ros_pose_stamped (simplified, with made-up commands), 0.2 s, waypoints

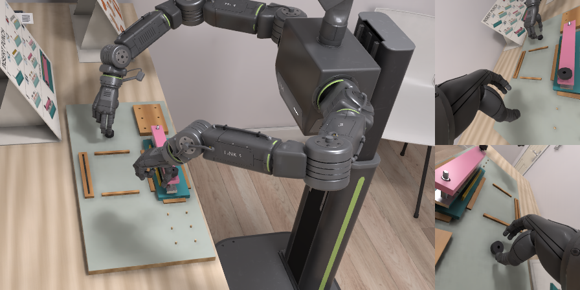R 591 -163 57, 0 0 -100, 39 92 0, 36, tips 13 15 104, 20 64 106, 5 64 105, -8 34 55, -18 33 50. L 537 199 173, 0 0 -100, -76 65 0, 42, tips 12 -12 104, 20 -67 105, 5 -67 105, -9 -34 55, -18 -32 50. Base. Camera 827 1305 1208, -29 -73 -62, -96 26 14
right_pose: {position: {x: 0.5907, y: -0.1628, z: 0.0573}, orientation: {x: -0.199, y: -0.980, z: 0.001, w: 0.000}}
right_gripper: {position: 0.0363}
right_thumb: {thumb_x: 0.0128, thumb_y: 0.0149, thumb_z: 0.1044}
right_index: {index_x: 0.0200, index_y: 0.0638, index_z: 0.1057}
right_middle: {middle_x: 0.0054, middle_y: 0.0639, middle_z: 0.1052}
right_ring: {ring_x: -0.0084, ring_y: 0.0337, ring_z: 0.0553}
right_little: {little_x: -0.0180, little_y: 0.0330, little_z: 0.0498}
left_pose: {position: {x: 0.5374, y: 0.1994, z: 0.1729}, orientation: {x: -0.420, y: 0.907, z: 0.001, w: 0.000}}
left_gripper: {position: 0.0423}
left_thumb: {thumb_x: 0.0123, thumb_y: -0.0116, thumb_z: 0.1045}
left_index: {index_x: 0.0196, index_y: -0.0665, index_z: 0.1052}
left_middle: {middle_x: 0.0054, middle_y: -0.0665, middle_z: 0.1054}
left_ring: {ring_x: -0.0086, ring_y: -0.0339, ring_z: 0.0551}
left_little: {little_x: -0.0184, little_y: -0.0324, little_z: 0.0500}
base: {forward: 0.0000, left: 0.0000, turn_left: 0.000}

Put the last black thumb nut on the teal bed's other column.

right_pose: {position: {x: 0.5905, y: -0.1630, z: 0.0425}, orientation: {x: -0.199, y: -0.980, z: 0.001, w: 0.000}}
right_gripper: {position: 0.0367}
right_thumb: {thumb_x: 0.0129, thumb_y: 0.0149, thumb_z: 0.1044}
right_index: {index_x: 0.0200, index_y: 0.0638, index_z: 0.1056}
right_middle: {middle_x: 0.0053, middle_y: 0.0642, middle_z: 0.1052}
right_little: {little_x: -0.0174, little_y: 0.0331, little_z: 0.0492}
left_gripper: {position: 0.0427}
left_thumb: {thumb_x: 0.0121, thumb_y: -0.0117, thumb_z: 0.1045}
left_index: {index_x: 0.0195, index_y: -0.0659, index_z: 0.1053}
left_middle: {middle_x: 0.0054, middle_y: -0.0659, middle_z: 0.1054}
left_ring: {ring_x: -0.0087, ring_y: -0.0342, ring_z: 0.0554}
left_little: {little_x: -0.0182, little_y: -0.0325, little_z: 0.0501}
